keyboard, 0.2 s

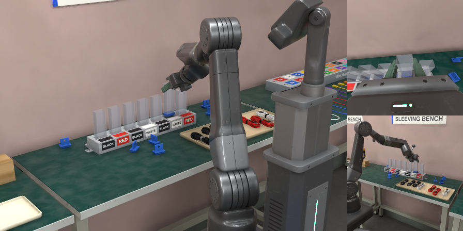R -22 576 1845, -52 57 63, 77 0 64, 40. Base. Camera 739, 0 35 94, 100 1 0

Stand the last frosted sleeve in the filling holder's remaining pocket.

> f14 x2
